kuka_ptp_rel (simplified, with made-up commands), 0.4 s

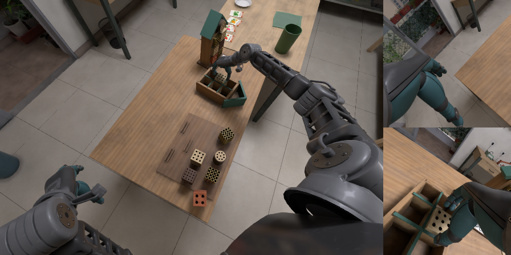R joints 16 59 -14 62 83 -48 -37, 540 -617 97, 1 0 -100, 99 17 1, 65, tips 16 2 124, 24 83 126, 7 83 125, -10 42 57. L joints 15 -3 -19 136 -11 -115 12, 439 131 318, 0 0 -100, -100 0 0, 96, tips 15 12 123, 21 -106 124, 4 -106 125, -13 -107 122. Torso joints 413. Base. Camera 202 -43 795, 29 -30 -91, -71 -70 0

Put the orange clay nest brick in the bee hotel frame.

R: PTP_REL {A1 -18.51, A2 12.16, A3 3.37, A4 25.00, A5 -7.55, A6 9.33, A7 29.75}
R: GRIP(69.3)
R: SET_thumb({thumb_x -0.5, thumb_y 5.4, thumb_z 0.1})
R: SET_ring({ring_x 0.1, ring_y -1.7, ring_z 5.3})
L: PTP_REL {A1 0.27, A2 -0.02, A3 0.13, A4 0.05, A5 0.05, A6 -0.31, A7 -0.14}
SET_torso({t1 -1.5})
